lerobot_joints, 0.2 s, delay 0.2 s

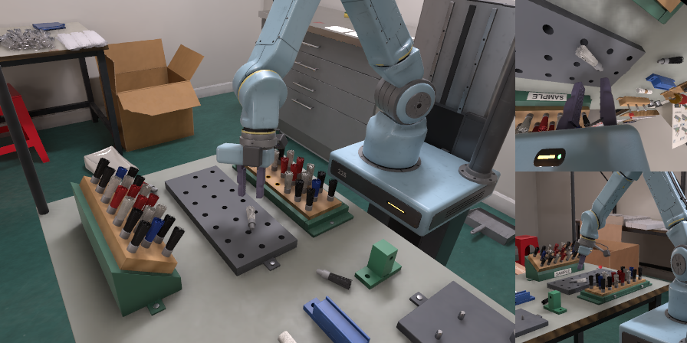R joints 20 30 25 116 -3 30 -48, 536 45 891, 16 25 -95, -62 78 10, 25. Torso joints 466. Base. Camera 879 525 1307, -49 -69 -53, -83 56 3
{"j1.pos": 19.7, "j2.pos": 30.5, "j3.pos": 25.1, "j4.pos": 116.4, "j5.pos": -3.4, "j6.pos": 29.7, "j7.pos": -47.7, "grip.pos": 35, "t1.pos": 466.1, "forward.pos": 0.0, "left.pos": 0.0, "turn_left.pos": 0.0}

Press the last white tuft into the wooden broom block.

{"j1.pos": 31.8, "j2.pos": 32.8, "j3.pos": 36.7, "j4.pos": 119.1, "j5.pos": -4.1, "j6.pos": 25.7, "j7.pos": -64.4, "grip.pos": 35, "t1.pos": 466.1, "forward.pos": 0.0, "left.pos": 0.0, "turn_left.pos": 0.0}
